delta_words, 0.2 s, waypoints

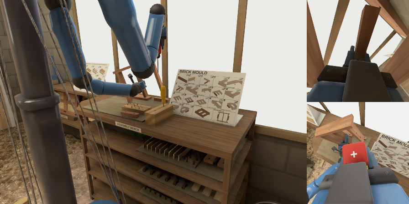R 23 36 1199, -1 74 67, 100 1 0, 46. L -92 297 1408, 20 2 98, -93 32 19, 22. Base. Camera 455, -1 30 95, 100 3 0

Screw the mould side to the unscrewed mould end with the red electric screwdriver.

R right 41 down 11 near 42 cw 5 tipright 1 close 10 L left 20 up 20 away 3 tipnear 1 ccw 5 tipright 11 close 22 B500500500
